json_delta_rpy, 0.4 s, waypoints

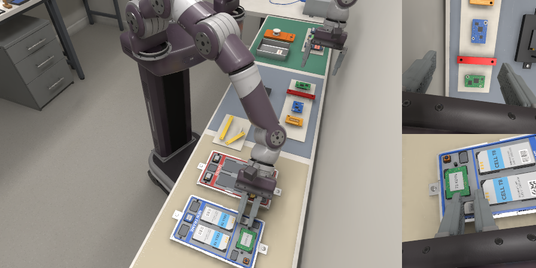R 610 -331 886, 29 -65 -70, -91 -41 0, 19. L 456 220 1012, 9 -24 -97, -95 -31 -2, 94. Camera 756 -625 1550, -49 46 -74, 69 73 0

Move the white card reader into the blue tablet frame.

{"right": {"position": {"x": -0.1, "y": 0.1, "z": -0.5}, "rotation": {"roll": 0.3, "pitch": -0.2, "yaw": 0.0}, "grip": 0.36}, "left": {"position": {"x": 0.4, "y": -0.2, "z": 0.0}}}
